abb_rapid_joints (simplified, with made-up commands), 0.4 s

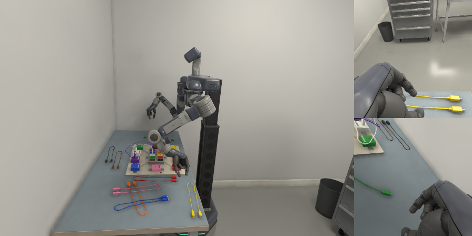R joints 74 25 -29 101 55 -112 -52, 361 -371 966, -8 12 -99, 82 57 0, 15, tips 15 26 125, 15 69 126, 6 43 74, -10 40 66, -21 39 59. L joints 88 91 -122 80 80 -102 -156, 180 607 955, -18 47 -86, 94 35 -1, 11, tips 15 -29 124, 15 -66 126, 6 -43 74, -10 -41 66, -22 -39 60. Torso joints 650. Base. Camera 324 1445 1485, -11 -96 -27, -99 10 5
T_ROB_R: MoveAbsJ [74.2,25.1,-28.8,100.9,55.5,-112.3,-52.0], v10, fine, tool0;
T_ROB_R: g_MoveTo 14.8;
T_ROB_R: Set_thumb [14.7,25.9,124.7];
T_ROB_R: Set_index [15.3,68.6,125.6];
T_ROB_R: Set_middle [5.9,42.9,73.6];
T_ROB_R: Set_ring [-9.8,39.8,66.2];
T_ROB_R: Set_little [-21.5,39.0,59.3];
T_ROB_L: MoveAbsJ [88.0,91.0,-122.4,80.1,80.2,-101.9,-156.3], v10, fine, tool0;
T_ROB_L: g_MoveTo 10.8;
T_ROB_L: Set_thumb [14.9,-28.5,124.2];
T_ROB_L: Set_index [15.3,-65.8,125.5];
T_ROB_L: Set_middle [5.9,-43.0,74.1];
T_ROB_L: Set_ring [-9.7,-40.5,65.9];
T_ROB_L: Set_little [-21.6,-39.0,59.9];
Set_torso [649.7];
Set_base [0.0,0.0,0.0];

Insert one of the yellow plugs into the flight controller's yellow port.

T_ROB_R: MoveAbsJ [74.1,25.2,-28.8,100.9,55.5,-112.3,-51.9], v10, fine, tool0;
T_ROB_R: g_MoveTo 14.7;
T_ROB_R: Set_thumb [14.6,26.0,124.7];
T_ROB_R: Set_index [15.2,68.1,125.6];
T_ROB_R: Set_middle [5.8,43.1,73.9];
T_ROB_R: Set_ring [-9.9,39.8,65.9];
T_ROB_R: Set_little [-20.7,39.3,58.6];
T_ROB_L: MoveAbsJ [92.1,84.8,-137.5,82.4,55.8,-83.7,-157.9], v300, fine, tool0;
T_ROB_L: g_MoveTo 11.3;
T_ROB_L: Set_thumb [15.0,-28.5,124.2];
T_ROB_L: Set_index [15.5,-65.5,124.8];
T_ROB_L: Set_middle [5.8,-43.3,73.5];
T_ROB_L: Set_ring [-9.7,-40.5,66.0];
T_ROB_L: Set_little [-21.5,-39.0,60.0];
